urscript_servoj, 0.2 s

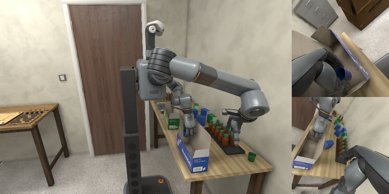R joints 81 128 -102 113 143 -62 -85, 347 -478 1142, -1 0 -100, 42 91 0, 96, tips 16 -12 122, 29 106 124, 6 107 125, -18 107 121. L joints 50 9 -88 112 37 -80 21, 256 -174 986, 9 34 -93, -3 94 34, 30, tips 17 -22 123, 26 -70 125, 6 -68 124, -14 -63 121. Torso joints 833. Base. Camera -105 -1011 1535, 11 94 -32, 99 -12 -3
servoj([1.4169, 2.2315, -1.7767, 1.9691, 2.4901, -1.0885, -1.4834]) # right
rq_move(0) # right
set_thumb([0.016, -0.012, 0.122]) # right
set_index([0.029, 0.106, 0.124]) # right
set_middle([0.006, 0.107, 0.125]) # right
set_ring([-0.018, 0.107, 0.121]) # right
servoj([0.8733, 0.1515, -1.5445, 1.9473, 0.6397, -1.3993, 0.3727]) # left
rq_move(174) # left
set_thumb([0.017, -0.022, 0.123]) # left
set_index([0.026, -0.070, 0.125]) # left
set_middle([0.006, -0.068, 0.124]) # left
set_ring([-0.014, -0.063, 0.121]) # left
set_torso([0.833])
set_base([0.000, 0.000, 0.0000])

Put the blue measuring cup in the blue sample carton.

set_thumb([0.017, -0.012, 0.122]) # right
servoj([0.8364, 0.1495, -1.5977, 1.8708, 0.5979, -1.3106, 0.3545]) # left
rq_move(214) # left
set_thumb([0.018, -0.032, 0.121]) # left
set_index([0.025, -0.063, 0.124]) # left
set_middle([0.006, -0.066, 0.123]) # left
set_ring([-0.014, -0.064, 0.121]) # left
set_base([0.000, 0.000, 0.0001])
